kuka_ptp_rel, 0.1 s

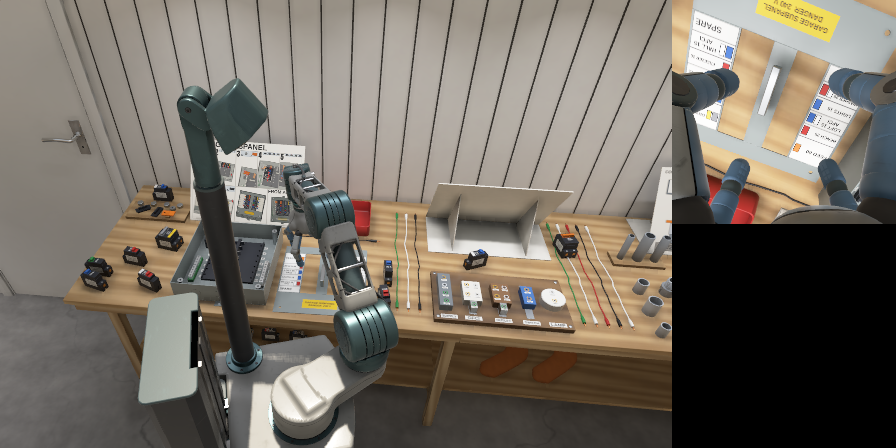R joints -23 -78 43 71 16 72 -53, 169 516 935, 10 -9 -99, -74 65 -14, 107, tips 0 -63 158, 63 0 158, 0 63 157, -63 0 158. Torso joints 594. Base. Camera 10 -532 1939, 17 74 -65, 98 -21 1

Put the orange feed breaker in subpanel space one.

PTP_REL {A1 -0.07, A2 0.01, A3 0.02, A4 -0.03, A5 0.07, A6 0.02, A7 -0.01}
GRIP(107.5)
SET_base({forward 16.5, left -0.3, turn_left -2.80})
